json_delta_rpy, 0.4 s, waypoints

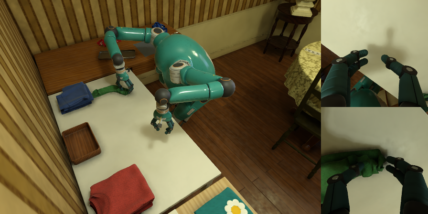R 404 30 25, -7 6 -100, -73 68 10, 50, tips 0 -33 145, 12 35 147, -12 34 146. L 285 499 102, 0 -1 -100, 85 -52 1, 30, tips 0 24 146, 12 -23 146, -12 -23 147. Base. Camera 492 1160 958, -20 -68 -71, -96 29 -1

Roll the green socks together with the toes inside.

{"right": {"position": {"x": -5.9, "y": 4.6, "z": -3.4}, "rotation": {"roll": -2.7, "pitch": -2.6, "yaw": 0.1}, "thumb": {"thumb_x": 0.0, "thumb_y": -1.6, "thumb_z": 0.0}, "index": {"index_x": 0.0, "index_y": -1.9, "index_z": -1.0}, "middle": {"middle_x": 0.0, "middle_y": -0.8, "middle_z": 0.1}}, "left": {"position": {"x": -0.1, "y": 0.2, "z": -0.4}, "thumb": {"thumb_x": 0.0, "thumb_y": -0.6, "thumb_z": -0.6}, "index": {"index_x": 0.0, "index_y": -0.3, "index_z": 0.1}, "middle": {"middle_x": 0.0, "middle_y": -0.3, "middle_z": 0.1}}, "base": {"forward": 0.0, "left": 0.2, "turn_left": 0.0}}
